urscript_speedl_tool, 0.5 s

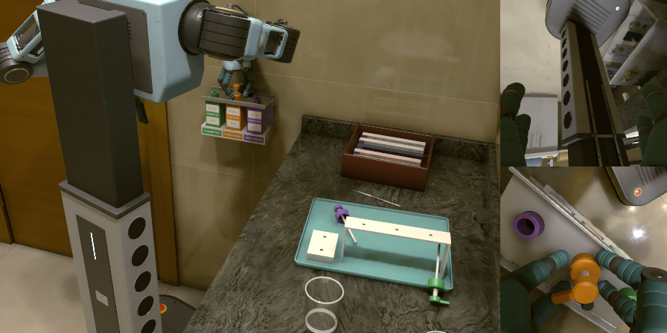R -36 697 1655, 0 100 0, -93 0 -38, 26, tips 18 -22 132, 19 20 131, -19 22 131, -19 -22 131. L -370 720 1490, 7 82 -56, 99 -13 -7, 112, tips 19 66 131, 19 -66 131, -19 -66 131, -19 66 131. Base. Camera 1644, 1 51 86, 100 -1 0

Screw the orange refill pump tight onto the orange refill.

speedl(in_tool([0.000, -0.001, 0.004, 0.00, 0.00, -1.98]), a=5) # right
rq_move(191) # right
set_thumb([0.000, 0.000, 0.000]) # right
set_index([0.000, 0.000, 0.000]) # right
set_middle([0.000, 0.000, 0.000]) # right
set_ring([0.000, 0.000, 0.000]) # right
speedl(in_tool([0.000, 0.000, 0.000, 0.00, 0.00, 0.00]), a=5) # left
rq_move(0) # left
set_thumb([0.000, 0.000, 0.000]) # left
set_index([0.000, 0.000, 0.000]) # left
set_middle([0.000, 0.000, 0.000]) # left
set_ring([0.000, 0.000, 0.000]) # left
set_base([0.000, 0.000, 0.000])
